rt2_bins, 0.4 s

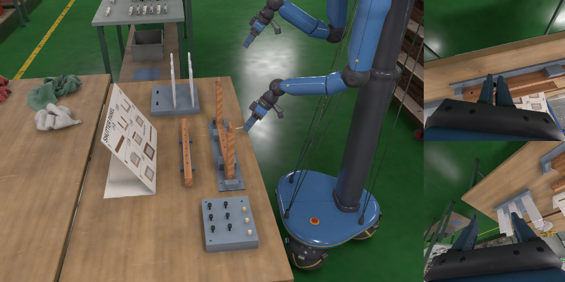R 425 -257 315, 47 -19 -86, 36 93 0, 72. L 454 98 58, 58 14 -80, 17 94 29, 11. Base. Camera 596 1470 982, 1 -81 -59, -100 0 -2

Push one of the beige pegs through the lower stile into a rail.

0 128 128 128 128 128 128 61 147 84 115 96 103 164 255 128 128 128
